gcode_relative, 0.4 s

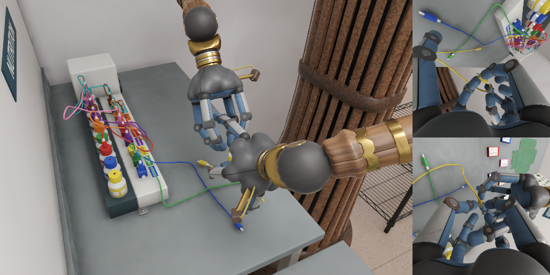R 527 161 1086, 12 63 -77, 80 39 45, 28, tips 0 -24 179, 24 0 179, 0 24 179, -24 0 179. L 529 190 1039, -8 -76 -64, 99 -10 0, 5, tips 0 12 162, 115 0 177, 2 -13 162, -116 0 177. Base. Camera 861 629 1562, -40 -67 -63, -86 51 1

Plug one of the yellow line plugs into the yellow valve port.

T1 G91 G1 X-0.7 Y6.1 Z-11.0 A1.5 B-0.5 C-0.5 S19.2
T1 M100 (thumb) 0.0 5.8 0.5
T1 M100 (index) -5.0 -0.1 -0.1
T1 M100 (middle) 0.0 -5.2 0.1
T1 M100 (ring) 4.7 0.0 0.2
T2 G91 G1 X0.0 Y0.0 Z0.0 A0.0 B0.0 C0.0 S0.0
